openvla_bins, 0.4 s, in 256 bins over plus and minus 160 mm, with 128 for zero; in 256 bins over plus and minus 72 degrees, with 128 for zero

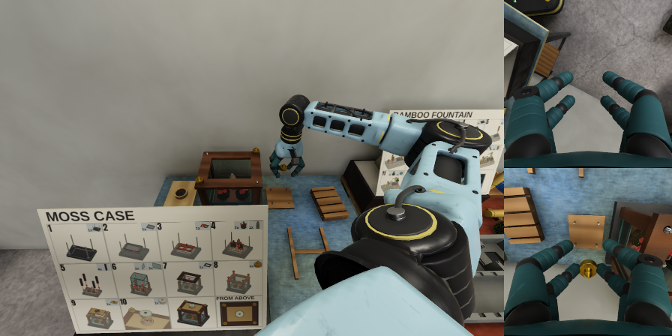R 113 8 644, 0 71 70, -100 5 -5, 36, tips 18 -26 131, 19 26 131, -19 18 131, -19 -18 131. L -551 304 264, 0 71 70, -84 38 -39, 36, tips 19 26 131, 19 -26 131, -19 -26 131, -19 26 131. Base. Head -39 44. Camera 655, 0 -72 -70

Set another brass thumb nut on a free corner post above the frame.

76 134 94 128 132 131 82 128 128 128 128 128 128 128 128 128 128 128 128 128 128 128 128 128 128 81 128 128 128 128 128 128 128 128 128 128 128 128 128 128 128 128 128
